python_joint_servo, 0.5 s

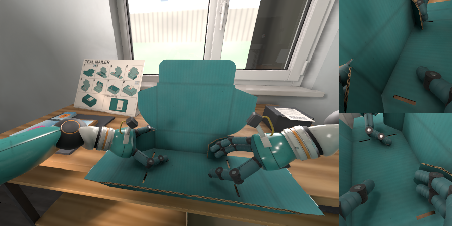R joints 26 28 -16 100 73 -68 40, 461 -70 823, 21 78 -58, 97 -26 0, 59, tips 0 -39 145, 12 35 147, -12 38 146. L joints 27 34 -26 90 89 -41 14, 515 82 806, 42 -81 -41, -90 -32 -29, 60, tips 0 39 145, 12 -39 147, -12 -37 146. Torso joints 477. Base. Head 8 24. Camera 199 13 1065, 90 13 -41, 14 -99 0
right.servo_j([0.460, 0.490, -0.279, 1.737, 1.270, -1.192, 0.697])
right.gripper.move(0.059)
right.move_thumb(0.000, -0.039, 0.145)
right.move_index(0.012, 0.035, 0.147)
right.move_middle(-0.012, 0.038, 0.146)
left.servo_j([0.477, 0.599, -0.446, 1.569, 1.545, -0.718, 0.247])
left.gripper.move(0.060)
left.move_thumb(0.000, 0.039, 0.145)
left.move_index(0.012, -0.039, 0.147)
left.move_middle(-0.012, -0.037, 0.146)
torso.move(0.477)
base.move(0.000, 0.000, 0.000)
head.move(0.141, 0.418)

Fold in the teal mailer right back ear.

right.servo_j([0.377, 0.638, -0.130, 1.703, 1.471, -1.265, 0.525])
right.gripper.move(0.060)
right.move_thumb(0.000, -0.038, 0.145)
right.move_index(0.012, 0.038, 0.147)
left.servo_j([0.469, 0.597, -0.455, 1.562, 1.527, -0.711, 0.236])
left.gripper.move(0.067)
left.move_thumb(0.000, 0.046, 0.145)
left.move_index(0.012, -0.038, 0.147)
left.move_middle(-0.012, -0.039, 0.147)
head.move(0.138, 0.417)
